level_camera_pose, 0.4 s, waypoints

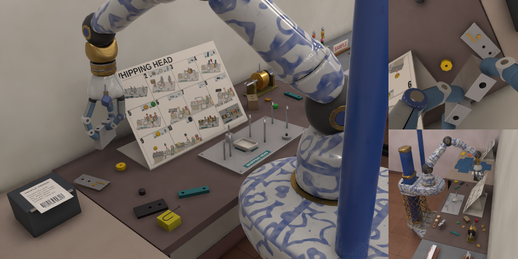R -254 432 913, -10 99 4, -95 -11 31, 50, tips 0 5 138, 43 17 146, -43 18 146. Base. Camera 581, -4 45 89, 100 9 0
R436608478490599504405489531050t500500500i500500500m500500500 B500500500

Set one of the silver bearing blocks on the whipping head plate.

R477603488491600499401491491034t500502499i476493495m524493495
